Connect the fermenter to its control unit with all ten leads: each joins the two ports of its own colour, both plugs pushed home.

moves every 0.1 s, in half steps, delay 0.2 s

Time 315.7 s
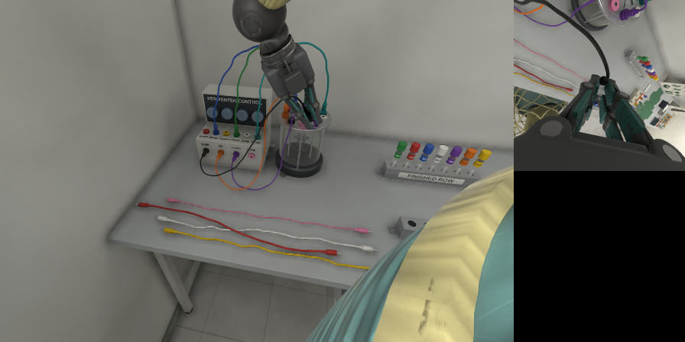C541 R528567378546588514587452514012e565433313

R489468563520514529500
R490474561520514529500
R489482565522514530500e526498502
R490492570520512529500
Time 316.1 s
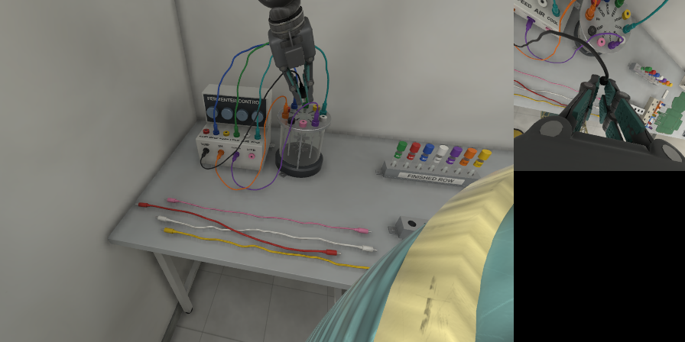C541 R525560393529593522596471497012e573431312

R494516572518512527500
R498540571515510522500
R499566557511506513500
R503582542e458532550
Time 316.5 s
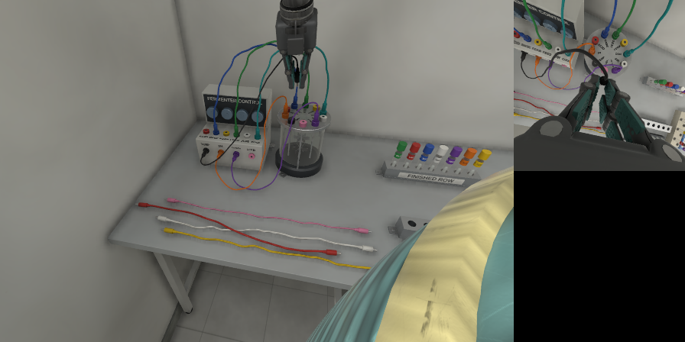C541 R524559408512594533598493484012e576432315

R503578530
R505564522
R504536509500498500500
hold
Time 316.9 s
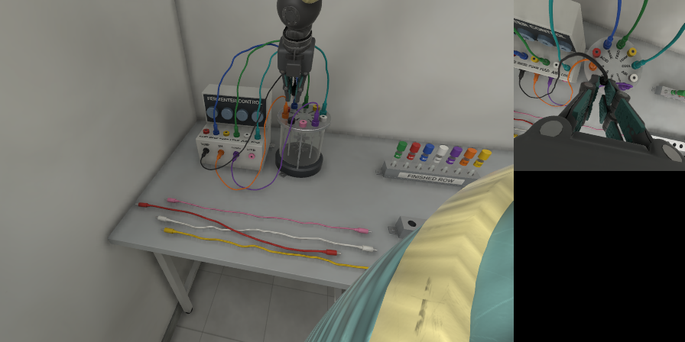C541 R524574419507593537598500481012e569438326

hold
hold
hold
hold
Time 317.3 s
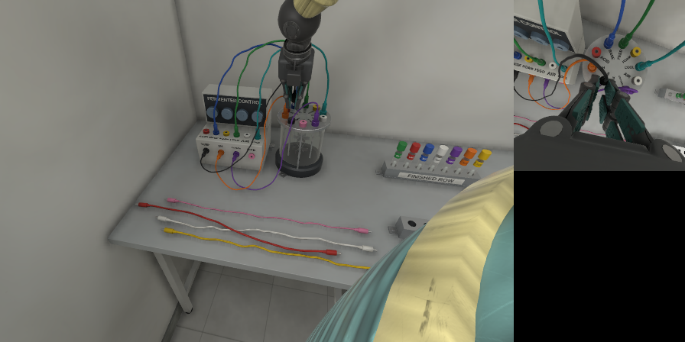C541 R524579420507592537598500481012e567440328

hold
R498522500
R498542501
R496546501
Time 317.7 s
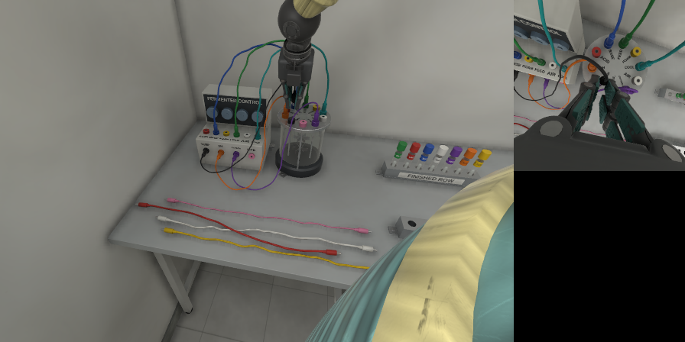C541 R524579420507593537598500481012e567440328

R496536499
R500524498
R502520499
R500518498
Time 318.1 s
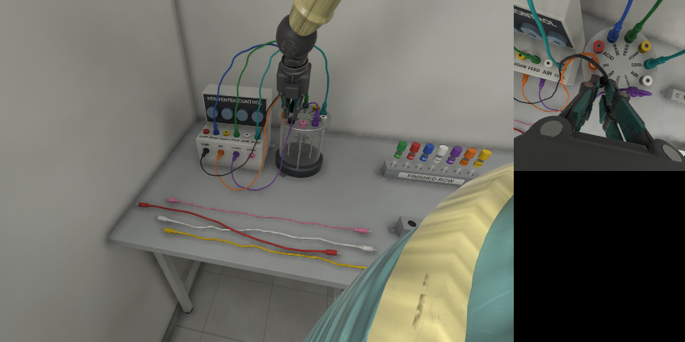C541 R524588420507593537598500481012e560444331

R498516500
hold
R500508500498500500500
hold
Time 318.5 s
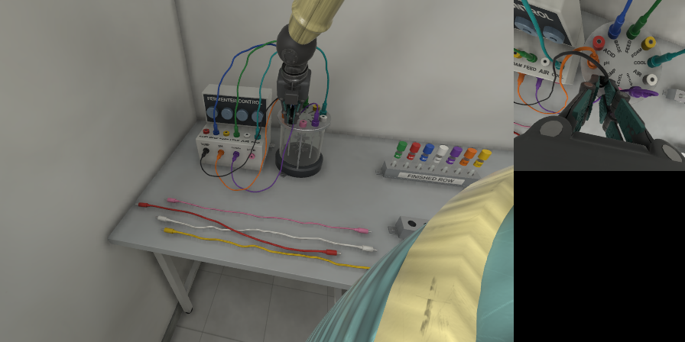C541 R524591420507592538598500481012e557445332

hold
hold
R500514500496500501500
R500524500494500501500e518512527
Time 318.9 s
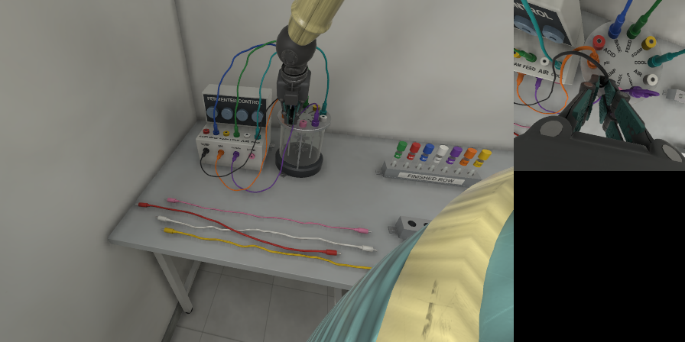C541 R524592420507592538598500481012e557446332

R502530499494500501500
R502534499492500500500
R502530499
hold
